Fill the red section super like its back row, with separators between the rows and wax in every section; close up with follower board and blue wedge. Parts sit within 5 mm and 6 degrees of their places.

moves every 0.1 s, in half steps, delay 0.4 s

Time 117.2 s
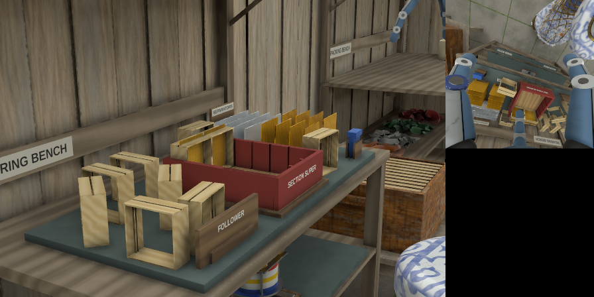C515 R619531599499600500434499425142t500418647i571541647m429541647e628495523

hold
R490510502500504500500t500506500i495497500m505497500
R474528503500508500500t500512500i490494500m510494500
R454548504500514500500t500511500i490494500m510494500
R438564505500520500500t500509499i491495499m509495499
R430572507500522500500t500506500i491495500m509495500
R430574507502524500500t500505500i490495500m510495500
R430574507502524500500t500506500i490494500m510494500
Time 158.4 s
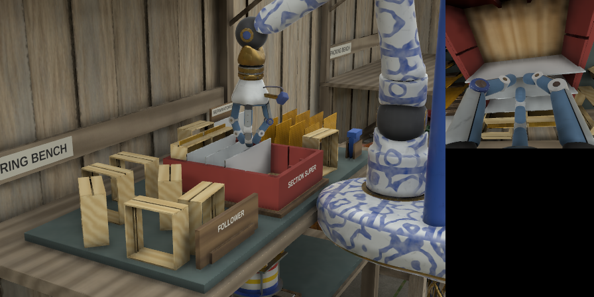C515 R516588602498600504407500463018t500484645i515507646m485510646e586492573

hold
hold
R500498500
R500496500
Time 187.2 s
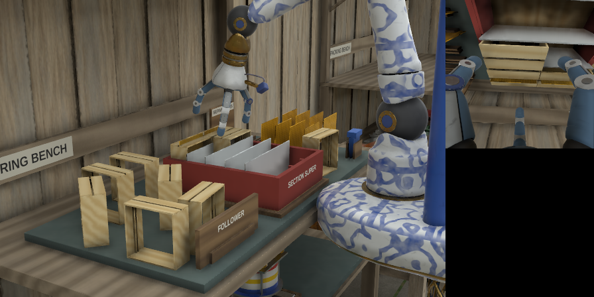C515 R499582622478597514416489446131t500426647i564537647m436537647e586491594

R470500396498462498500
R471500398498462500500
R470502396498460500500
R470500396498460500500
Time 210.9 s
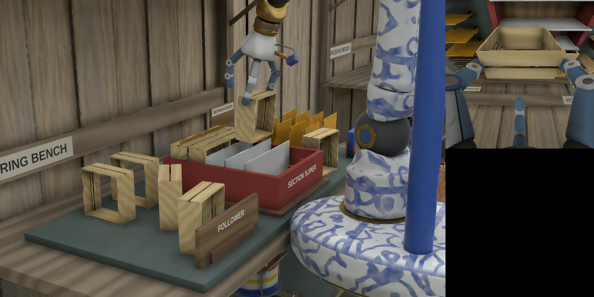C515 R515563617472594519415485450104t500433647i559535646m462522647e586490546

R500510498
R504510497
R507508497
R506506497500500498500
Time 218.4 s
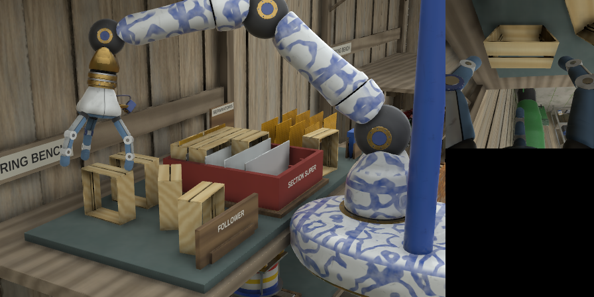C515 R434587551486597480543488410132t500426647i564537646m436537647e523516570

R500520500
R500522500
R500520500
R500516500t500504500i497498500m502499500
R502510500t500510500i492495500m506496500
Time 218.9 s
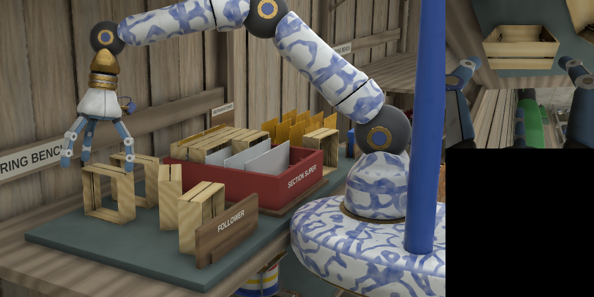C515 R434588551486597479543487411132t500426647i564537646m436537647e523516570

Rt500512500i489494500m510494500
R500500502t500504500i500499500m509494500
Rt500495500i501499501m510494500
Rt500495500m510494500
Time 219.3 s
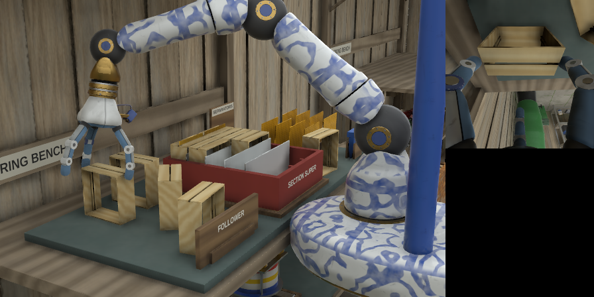C515 R434592551486597479543487410131t500427647i563537646m437537647e523517570

Rt500501500i495496501m501500500
Rt500509501i489493501m504498500
Rt500513501i484490501m508495500
Rt500512501i485489501m509494500
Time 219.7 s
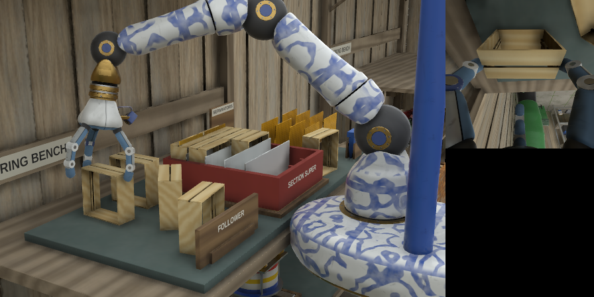C515 R434593551486597479543487410118t500431647i561537646m448530647e523517571

Rt500512501i488488501
Rt500511501i490486501
Ri490485501
hold
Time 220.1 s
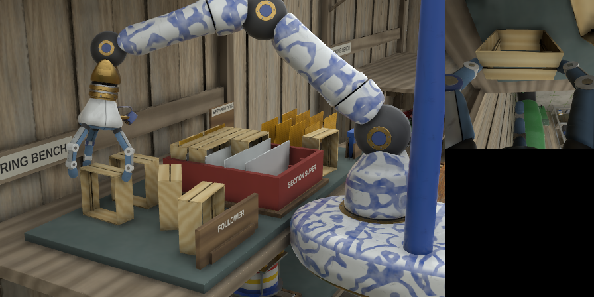C515 R434593551486597479543487410112t500431647i557536646m453527647e523517571

hold
R500476498i491484501
R501452494502502500500
R506448477502512500500
R511456459500524502500
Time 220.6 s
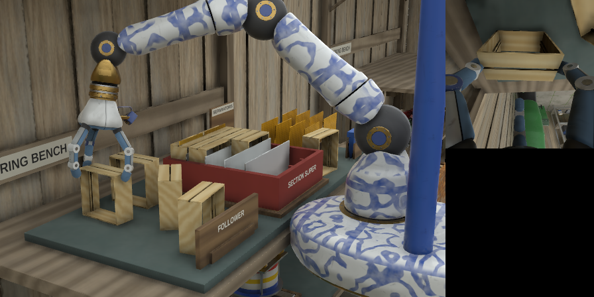C515 R434593551486597479543487410104t500432646i555537646m461522647e523517571

R516458442500532502500
R520452435500536502500
R525450436500538502500
R534446445500538502500
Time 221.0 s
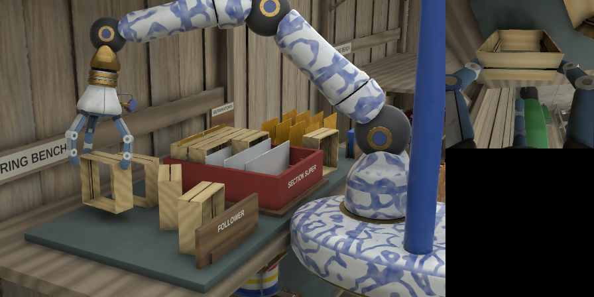C515 R435585548484597481537488408105t500431646i556536646m461522647e524514569

R550446472500538502500
R557446502500536502500
R558452530500536502500t499511501i491484501
R554460547500536502500
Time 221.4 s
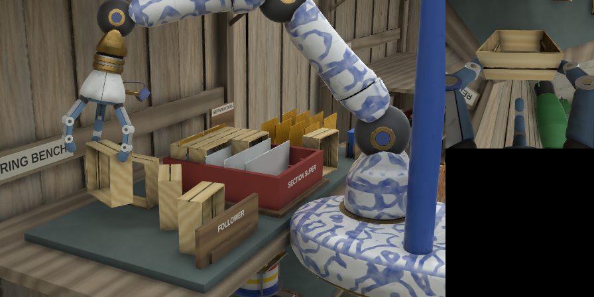C515 R439575535478597487512489401105t500431646i556536646m461522647e531507560

R551474558500536502500
R548486560500534500500
R545494555500532500500
R540498550500528500500
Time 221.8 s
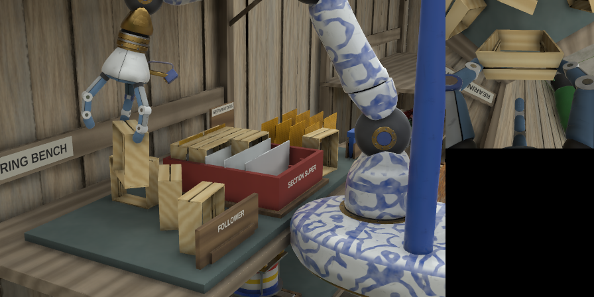C515 R450564537474596493485489402105t500431646i557535646m461522647e545498556

R544498551500530502500
R549498558500534502500
R554498561500536502500
R555498565500538502500
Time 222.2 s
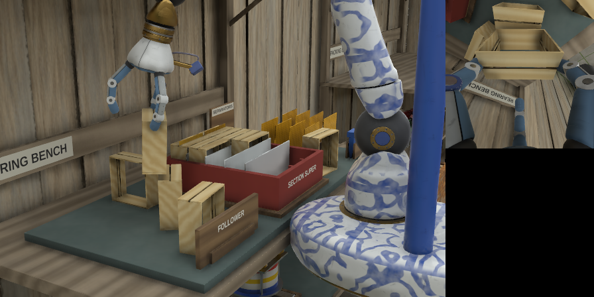C515 R460561549471596500462488408105t500431646i557535646m461522647e558493556

R557496565500538502500
R557492565500538502500
R556488561500536502500
R556486563500536502500
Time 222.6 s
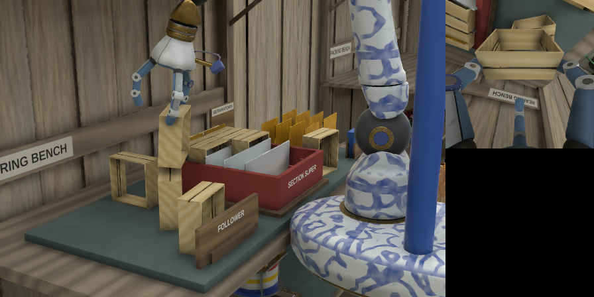C515 R469561560470595506444487418105t500431646i557535646m461522647e568491554

R556490559500530502500
R556496561500522502500
R560500562500512500500
R563504564
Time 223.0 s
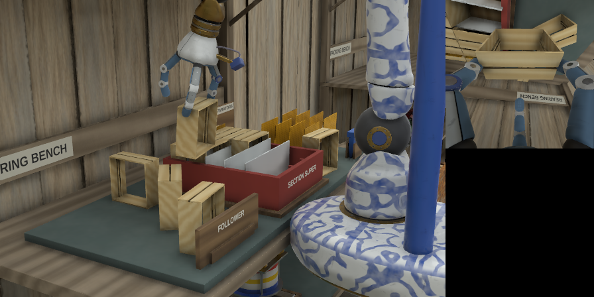C515 R481560574471595514424486437105t500431646i557535646m461522647e579489552

R545520547
R525532524
R507526507
hold
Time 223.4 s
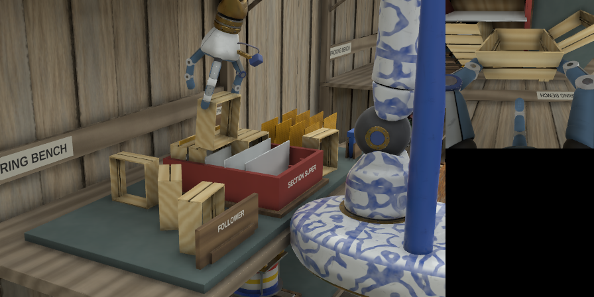C515 R494559588472594518415484450105t500431646i557535646m461522647e587490549

hold
hold
R498502502500500502500
R497504505
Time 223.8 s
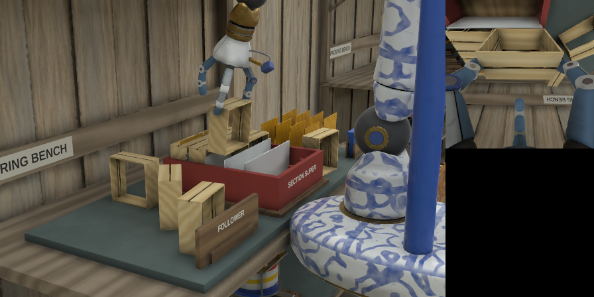C515 R499563593472594518415484450105t500431646i557535646m461522647e590490549

R497506507503500504500
R497508507503500504500
R501510504503500504500
R500510502
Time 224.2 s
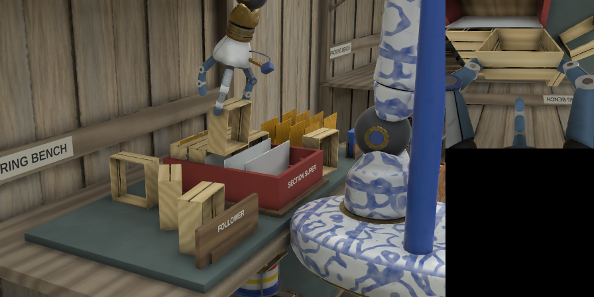C515 R499564593471594519415484450105t500431646i557535646m461522647e590490549

R504510499
R507508497
R508504499500500498500
R502506502497500496500
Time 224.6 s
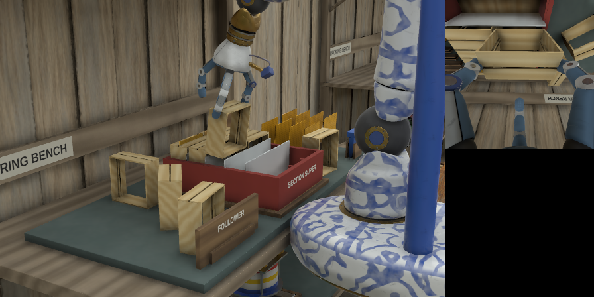C515 R498566594469593520415483450105t500431646i557535646m461522647e590490548

R497508507497500494500
R493508507497500494500
R493508507497500494500
R495508507495500495500
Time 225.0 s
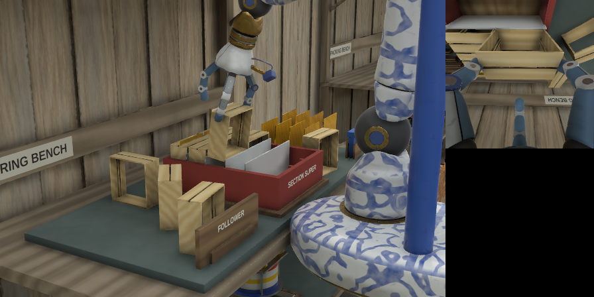C515 R500567594470593520415483450105t500431646i557535646m461522647e591490548

R493506507495500495500
R493506507497500496500
R497510505499500496500
R498510502499500496500
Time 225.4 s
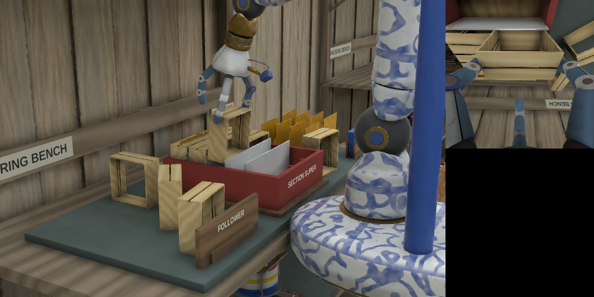C515 R499569595474595518414485450105t500431646i557535646m461522647e587490550

R496510503
R496510503498500498500
R498508502498500498500
R498504500500500498500
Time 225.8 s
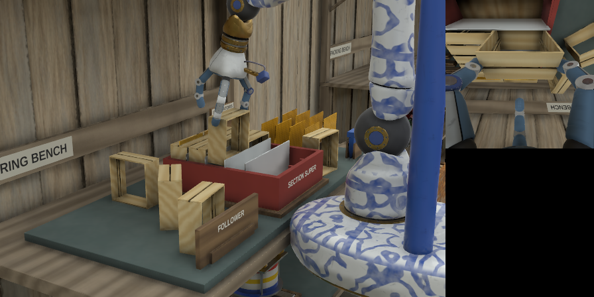C515 R498571597476596516414487451105t500431646i558535646m461522647e583489552

hold
R500500500
hold
hold
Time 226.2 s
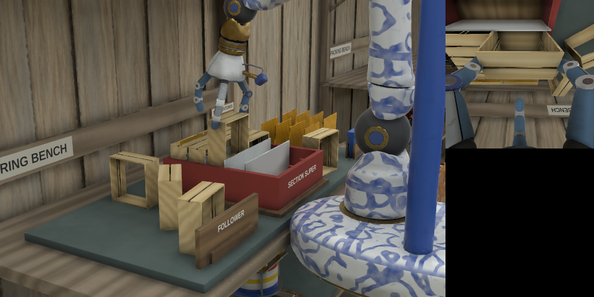C515 R497573597478596514414487451105t500431646i558535646m461522647e581489553

R500512500t499512502i491485502
R498524500500502498500t499512502
R496534501t499512501i490485501
R498538500500500498500t499511501i489486501
R500538500
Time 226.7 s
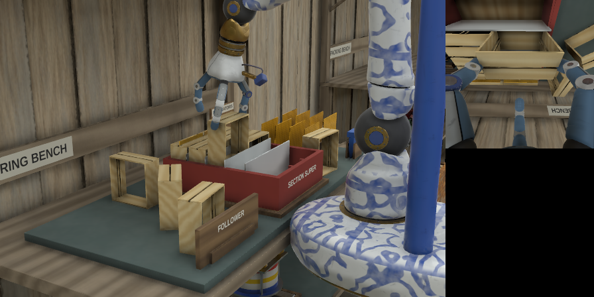C515 R497573597478597515414488451105t500431646i558535646m461522647e581489553

R500534500t499508501i491491501
R500528500t500503501i497496501
R500516500t500499500i501500500m499500500
R502508500t500499500i502500500m499501500
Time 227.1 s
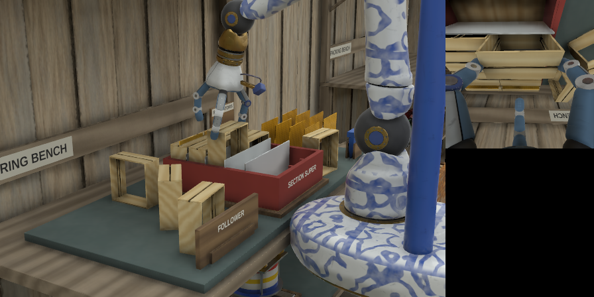C515 R497580597480597515413489452106t500432646i559534646m461522647e578490555

Rt500499500i502500500m498501500
Rt500498500i502500500m497502500
Rt500496500i505502500m493504500
Rt500493500i509505501m484509500
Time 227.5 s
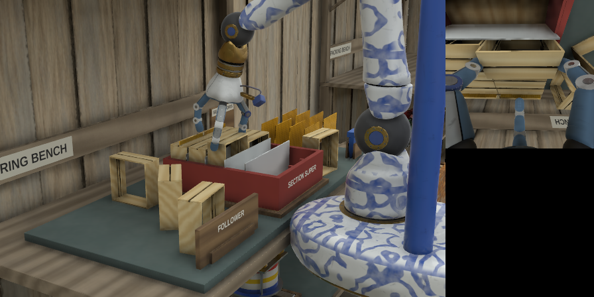C515 R497586597480597514413489451107t500430646i560536646m461522647e576490556

Rt500495500m480512500
Rt500499500i503502500m483510499
Rt500503500i498499500m491506499
Ri496498500
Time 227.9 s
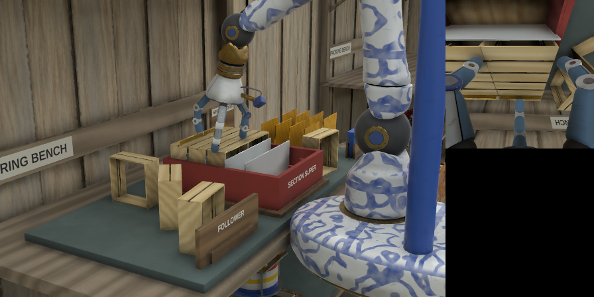C515 R497586597480597515413489451114t500428646i564537646m457524647e576490556

Ri496498500
Ri497498500
Ri497498500
hold
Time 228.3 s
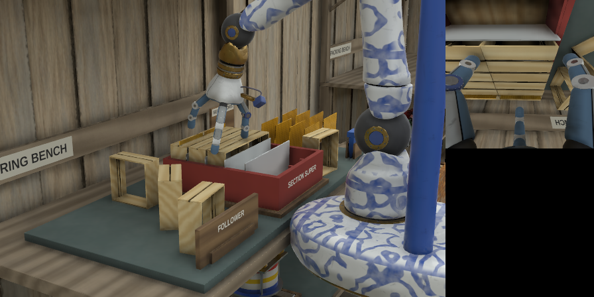C515 R497586597480597515413489451137t500424646i571541647m438536647e576490556

hold
R498484498
R493468497500496500500
R482468493500484500500
R472480489498474500500
R467490486498470498500
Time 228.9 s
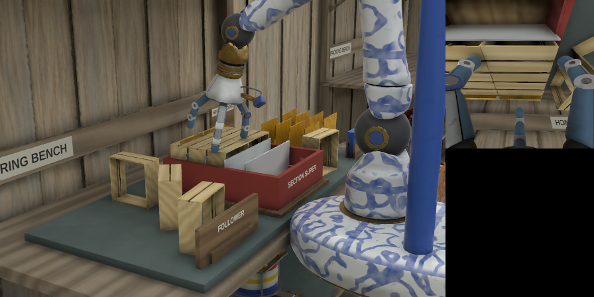C515 R497586597480597514413489451132t500426646i564537647m436537647e576490556

R469494485500470500500
R469498485500468500500
R465500484500464500500
R461500485500462500500
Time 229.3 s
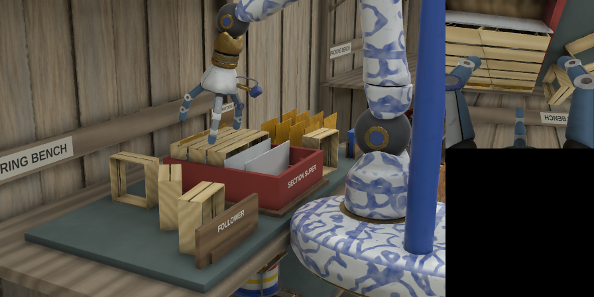C515 R492580595478597511420489441132t500426646i564537647m436537647e576490556

R460500483500464500500
R460500483498464500500
R460500481498462500500
R460500483500462500500
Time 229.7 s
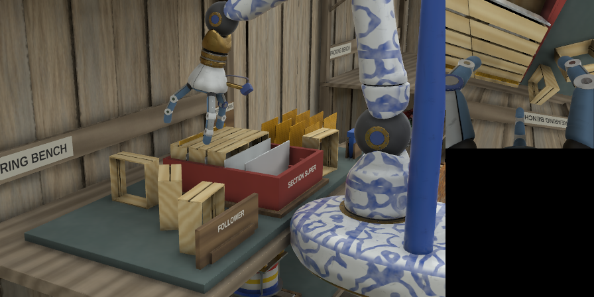C515 R485580592477597506437489423132t500426646i564537647m436537647e571490558

R460500483500462500500
R458502483498464502500
R458500481498464502500
R460500481500462500500
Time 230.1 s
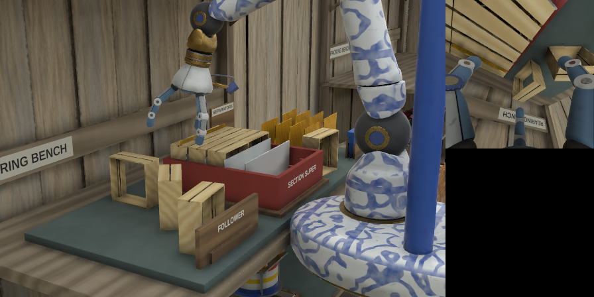C515 R477580588476597498460489409132t500426646i564537647m436537647e564492560

R460500481500462500500
R458502483500464500500
R458500483500464500500
R460500483498464500500
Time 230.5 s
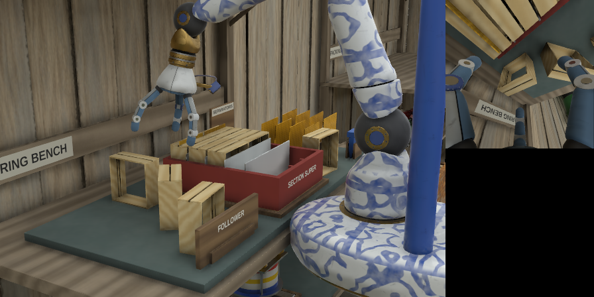C515 R468580584477597492486488402132t500426646i564537647m436537647e557494564

R460500483498462500500
R460502483500462500500
R462506483500464502500
R467508486498470502500
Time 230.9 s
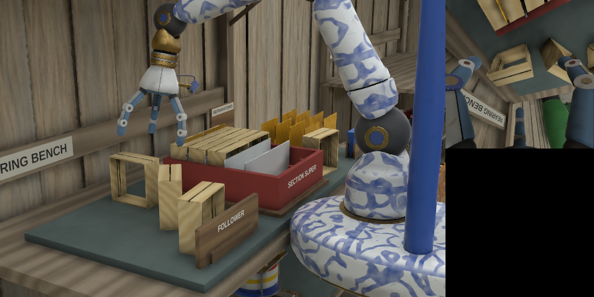C515 R460580580481597486513488402132t500426646i564537647m436537647e549498567

R472512489498476500500
R471524487500486500500
R471532485
R480522490
